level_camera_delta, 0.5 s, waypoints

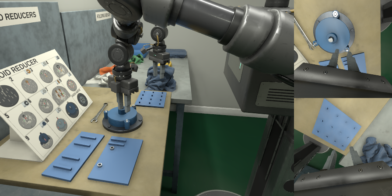R 60 339 990, 0 100 0, -59 0 81, 42. L -88 361 673, -1 100 0, 77 1 -64, 26. Base. Camera 1306, 0 43 90, 100 0 0

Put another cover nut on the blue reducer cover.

R500500500500500500501 L463522359500409499501 B500500500
